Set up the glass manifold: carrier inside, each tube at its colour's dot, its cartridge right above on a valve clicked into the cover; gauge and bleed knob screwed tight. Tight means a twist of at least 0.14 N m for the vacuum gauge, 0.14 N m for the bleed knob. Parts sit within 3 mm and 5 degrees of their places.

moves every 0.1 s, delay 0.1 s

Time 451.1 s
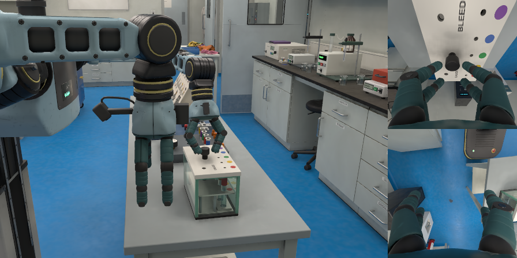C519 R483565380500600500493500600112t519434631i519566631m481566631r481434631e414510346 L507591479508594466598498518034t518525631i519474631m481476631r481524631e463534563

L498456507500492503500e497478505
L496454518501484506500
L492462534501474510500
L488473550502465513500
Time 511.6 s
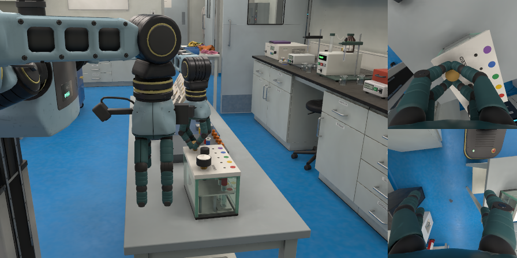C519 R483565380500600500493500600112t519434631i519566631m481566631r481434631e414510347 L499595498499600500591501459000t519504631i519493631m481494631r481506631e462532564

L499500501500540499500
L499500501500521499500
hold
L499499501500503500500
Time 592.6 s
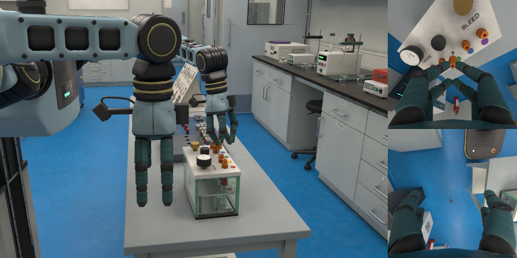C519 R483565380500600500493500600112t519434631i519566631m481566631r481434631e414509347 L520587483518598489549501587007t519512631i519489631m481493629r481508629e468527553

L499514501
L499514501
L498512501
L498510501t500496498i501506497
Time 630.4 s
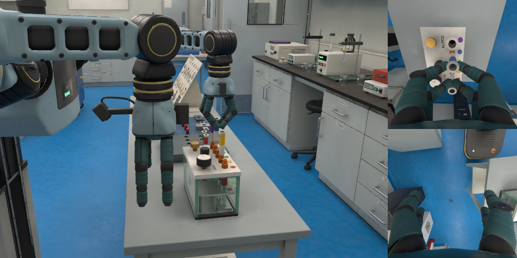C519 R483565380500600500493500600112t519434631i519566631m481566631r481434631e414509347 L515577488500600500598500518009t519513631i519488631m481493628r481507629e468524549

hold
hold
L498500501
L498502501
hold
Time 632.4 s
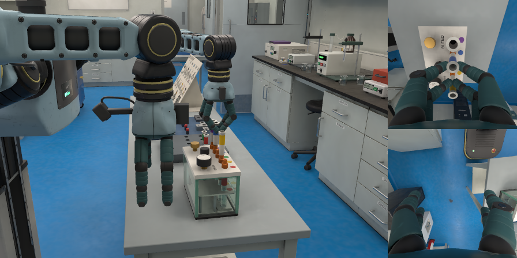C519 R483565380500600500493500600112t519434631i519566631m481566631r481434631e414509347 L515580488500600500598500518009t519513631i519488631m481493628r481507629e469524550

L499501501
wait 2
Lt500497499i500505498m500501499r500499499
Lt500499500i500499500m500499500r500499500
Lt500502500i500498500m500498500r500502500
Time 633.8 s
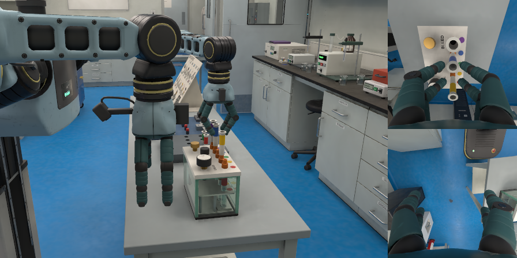C519 R483565380500600500493500600112t519434631i519566631m481566631r481434631e414509347 L515581488500600500598500518025t519521631i519479631m481481631r481519631e469525550

L499467502500499500500r500501500
L498464508500498499500
L498468519500496499500
L498481534499494499500
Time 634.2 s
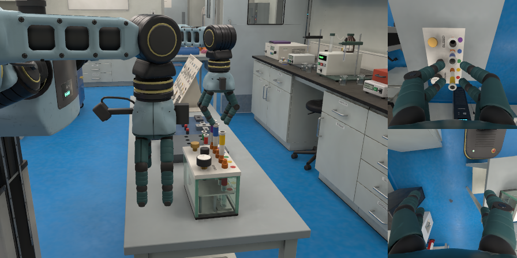C519 R483565380500600500493500600112t519434631i519566631m481566631r481434631e414509347 L515572489500600500598500519026t519521631i519479631m481479631r481521631e468521550

L499495549498492499500e483499540
L499508559497490498500e479503546
L498517564497488498500
L498522565497486498500
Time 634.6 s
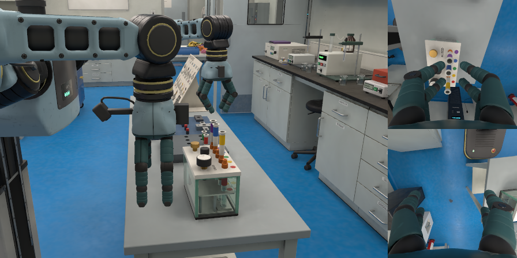C519 R483565380500600500493500600112t519434631i519566631m481566631r481434631e414509347 L515568502503600498596498527026t519521631i519479631m481479631r481521631e463520561

L498525565496485498500
L498526565496484497500
L498526565496483497500
L498526565496483497500e465511533
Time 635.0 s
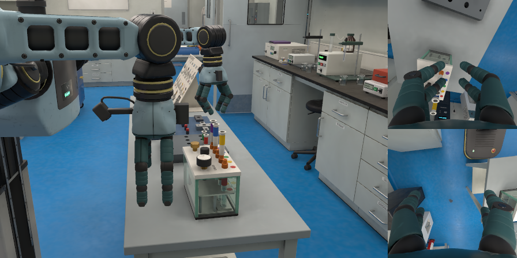C519 R483565380500600500493500600112t519434631i519566631m481566631r481434631e414509347 L514576524506600494590497543026t519521631i519479631m481479631r481521631e453525577

L498526564496483498500
L499528563496484498500
L499531562496485498500
L499535558496486498500
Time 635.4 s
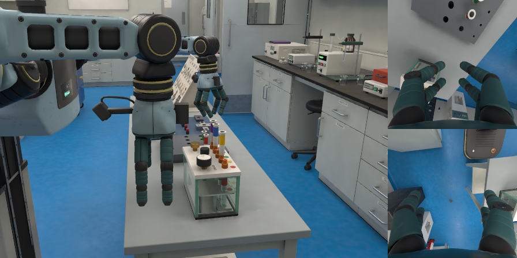C519 R483565380500600500493500600112t519434631i519566631m481566631r481434631e414509347 L514585545510599490580497560026t519521631i519479631m481479631r481521631e441529587

L498540553496487498500
L498540543497489498500
L498538532498492499500
L498531521498494499500
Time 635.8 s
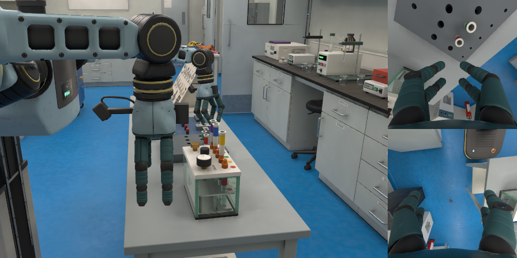C519 R483565380500600500493500600112t519434631i519566631m481566631r481434631e414509347 L513598563514598487570499571026t519521631i519479631m481479631r481521631e433533591

L498524511
L499517505
L499512502500498499500
L499507501
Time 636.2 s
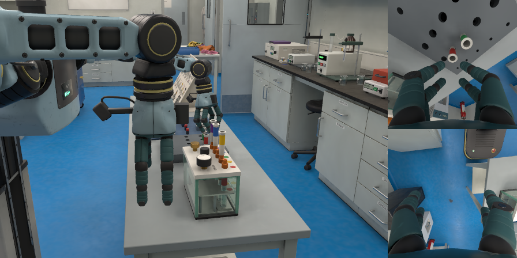C519 R483565380500600500493500600112t519434631i519566631m481566631r481434631e414509347 L513607568515598486567500575026t519521631i519479631m481479631r481521631e432536592

L499503500
L499501500500500500500
hold
hold
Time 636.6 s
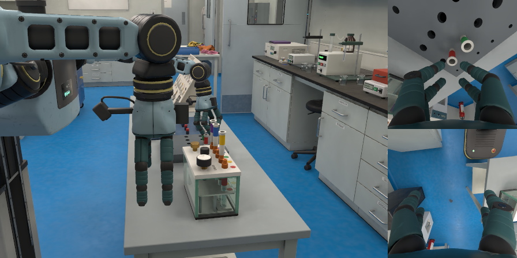C519 R483565380500600500493500600112t519434631i519566631m481566631r481434631e414509347 L513609568516598486566500575026t519521631i519479631m481479631r481521631e432537592

hold
hold
hold
L500499499
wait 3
L499504499
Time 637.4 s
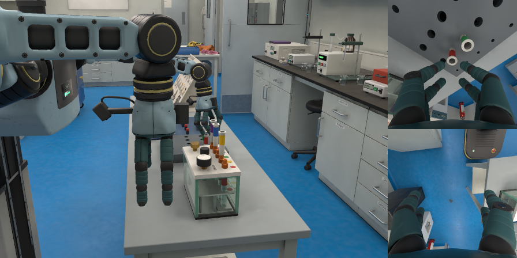C519 R483565380500600500493500600112t519434631i519566631m481566631r481434631e414509347 L513609568516598486566500575026t519521631i519479631m481479631r481521631e432537592

L498508499
L498513500
L499514500e503502498
L499512500e504500498
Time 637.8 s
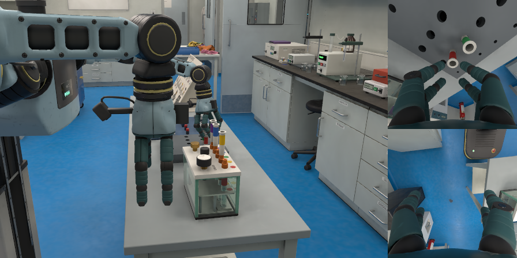C519 R483565380500600500493500600112t519434631i519566631m481566631r481434631e414509347 L513612568516598486566500575026t519521631i519479631m481479631r481521631e432537591

L499508500
hold
hold
hold
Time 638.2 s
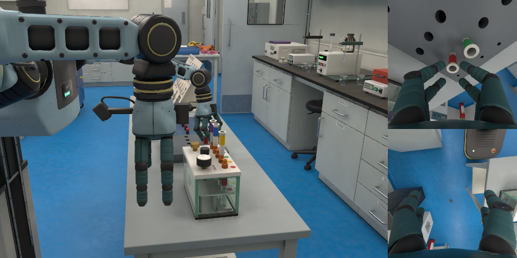C519 R483565380500600500493500600112t519434631i519566631m481566631r481434631e414509347 L513615568516598486566500575026t519521631i519479631m481479631r481521631e433537591

Lt500495500i500505500m500505500r500495500
hold
Lt500495500i500505500m500505500
Lt500495500i500505500m500505500r500495500
Lt500499500i500502500m500501500r500499500
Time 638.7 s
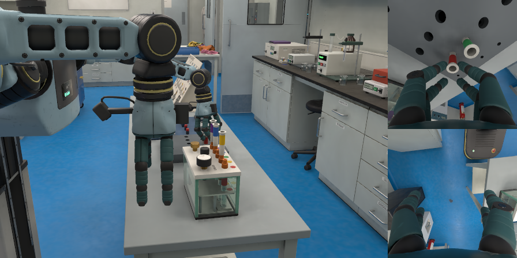C519 R483565380500600500493500600112t519434631i519566631m481566631r481434631e414509347 L513615568516598486566500575015t519516631i519484631m481484631r481516631e433537591

Lt500496499i500507498m500506498r500493498
L499498500t500495498i500509497m500508497r500492497
L499492500t500497499i500505498m500505499r500496499
L499483500t500497499r500498500
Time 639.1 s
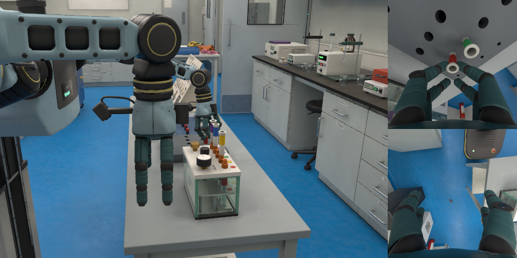C519 R483565380500600500493500600112t519434631i519566631m481566631r481434631e414509347 L513615568516598486566500575010t519514631i519487631m481491629r481509629e433537591

L499470500i500505498
L499457498500501500500m500501500r500499500
L499443491500504500500t500496499i500506498m500502499r500498499
L500433481500507500500t500495499i500507498m500503499r500497499
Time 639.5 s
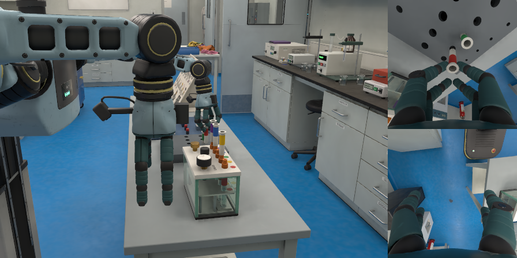C519 R483565380500600500493500600112t519434631i519566631m481566631r481434631e414509347 L513604567516598486566500575011t519514631i519487631m481492630r481509629e432535592

L500431466500511500500t500494498i500508497
L501434452500513501500i500509497m500503499r500497499e518481490
L501442440500515501500i500510496m500503498r500497498
L502449431500517501500
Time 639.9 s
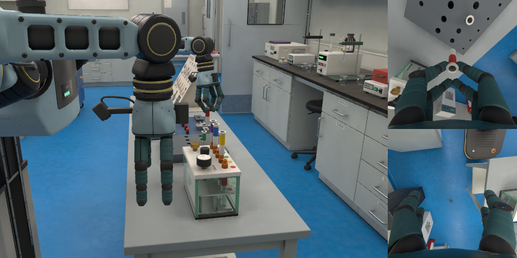C519 R483565380500600500493500600112t519434631i519566631m481566631r481434631e414509347 L514583556514598485574500567010t519513631i519487631m481493629r481507629e433530591

L501456426500518500500
L501461423500519500500
L501467421500520500500e540484464
L501470419499520500500e541484458
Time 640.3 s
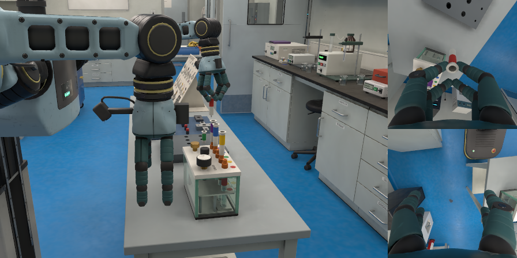C519 R483565380500600500493500600112t519434631i519566631m481566631r481434631e414509347 L515568532511598483586499550009t519513631i519487631m481493628r481507628e444525584

L501472418499520500500e539483453
L501473419499519500500e537485448
L501474419499519500500e534485442
L501475419499518500500e530486437
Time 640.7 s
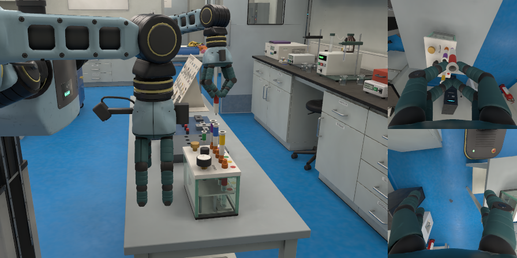C519 R483565380500600500493500600112t519434631i519566631m481566631r481434631e414509347 L517559504506598481596500529009t519513631i519487631m481493628r481507628e458519570

L501479418499517499500e525487433
L501484419499515499500e520490429
L501497427499513499500e514497435
L501512439499510499500e510504444
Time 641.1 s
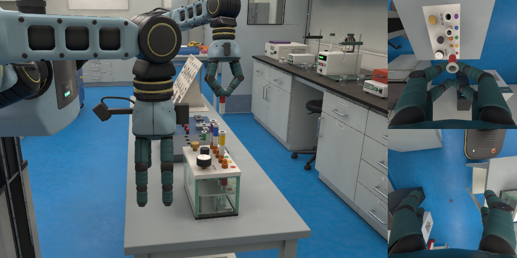C519 R483565380500600500493500600112t519434631i519566631m481566631r481434631e414509347 L518553480502598480599501512009t519513631i519487631m481493628r481507628e467515548

L501531459499507499500
L501544477499505499500
L500548491
L500544499
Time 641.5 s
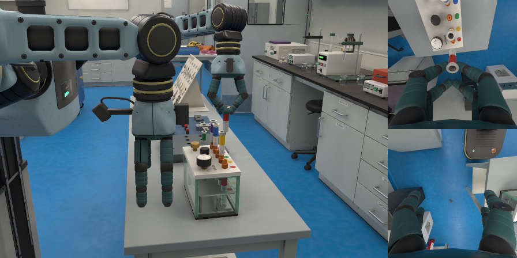C519 R483565379500600500493500600112t519434631i519566631m481566631r481434631e414509347 L519560463500598480600501502009t519513631i519487631m481493628r481507628e471518533

L499534501
L498524501
L498516501
L499510502
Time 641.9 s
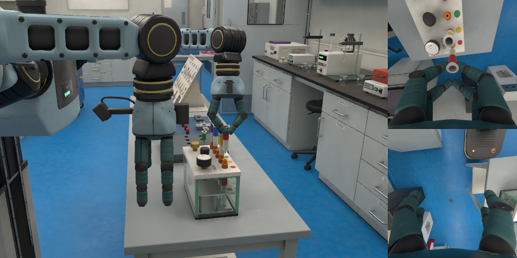C519 R483565380500600500493500600112t519434631i519566631m481566631r481434631e414509347 L519573463500598479600500501009t519513631i519487631m481493628r481507628e471524534

L499506502
hold
hold
hold
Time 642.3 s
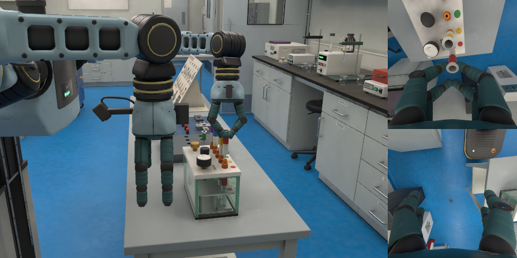C519 R483565380500600500493500600112t519434631i519566631m481566631r481434631e414509347 L519576463500598479600500501009t519513631i519487631m481493628r481507628e471526535

hold
L499499501
hold
L499501501
L498503501
L498503501
L499502501
hold
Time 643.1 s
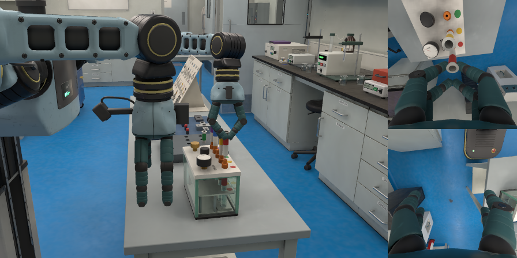C519 R483565380500600500493500600112t519434631i519566631m481566631r481434631e414509347 L519576463500598479600500501009t519513631i519487631m481493628r481507628e471526535

L499500501
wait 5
L498499502
hold
hold
